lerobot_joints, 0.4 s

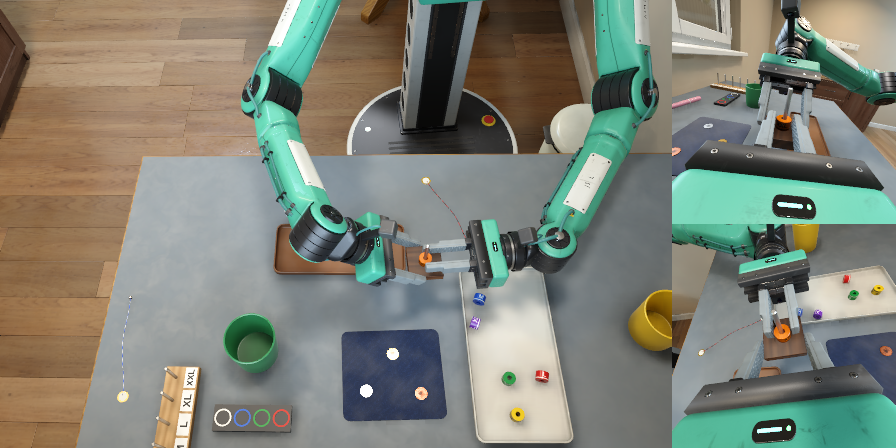R joints 56 30 -36 66 96 -88 112, 724 -199 119, 0 77 -63, 100 0 -1, 59. L joints 58 2 -57 49 -44 52 -91, 725 -173 131, 1 -100 0, -100 -1 0, 24. Torso joints 594. Base. Camera 1136 -323 1016, -49 -1 -87, 6 100 -4
{"right_j1.pos": 55.7, "right_j2.pos": 30.5, "right_j3.pos": -36.1, "right_j4.pos": 66.4, "right_j5.pos": 96.2, "right_j6.pos": -88.0, "right_j7.pos": 112.1, "right_grip.pos": 53, "left_j1.pos": 58.1, "left_j2.pos": 2.2, "left_j3.pos": -56.6, "left_j4.pos": 48.9, "left_j5.pos": -43.8, "left_j6.pos": 52.4, "left_j7.pos": -90.9, "left_grip.pos": 22, "t1.pos": 594.4, "forward.pos": 0.0, "left.pos": 0.0, "turn_left.pos": 0.0}

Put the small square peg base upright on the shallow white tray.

{"right_j1.pos": 55.7, "right_j2.pos": 30.5, "right_j3.pos": -36.0, "right_j4.pos": 66.5, "right_j5.pos": 96.3, "right_j6.pos": -88.0, "right_j7.pos": 112.1, "right_grip.pos": 44, "left_j1.pos": 58.0, "left_j2.pos": 3.0, "left_j3.pos": -56.6, "left_j4.pos": 49.8, "left_j5.pos": -43.8, "left_j6.pos": 52.4, "left_j7.pos": -90.5, "left_grip.pos": 29, "t1.pos": 594.4, "forward.pos": 0.0, "left.pos": 0.1, "turn_left.pos": 0.0}
